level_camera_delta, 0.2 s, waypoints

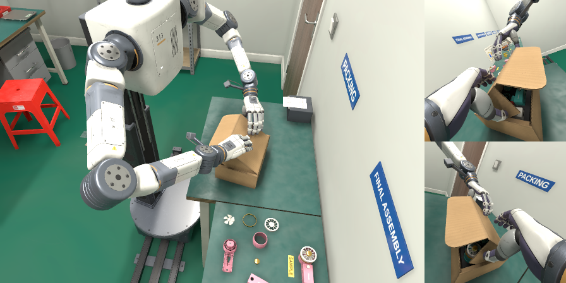R 89 800 701, 23 88 42, 74 -44 51, 78, tips 15 1 124, 21 94 126, 4 94 126, -13 95 122, -27 93 108. L 152 837 851, -9 86 -50, -19 48 86, 80, tips 16 0 124, 21 -95 125, 5 -95 125, -12 -95 122, -28 -95 107. Base. Camera 965, 0 73 68, 100 -1 0

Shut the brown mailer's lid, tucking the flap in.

R492480498495513510501t501499500i500500500m500500500r500501500l500503498 L508505503500500501498t500499501i500503500m500499500r500500500l500499500 B500501500
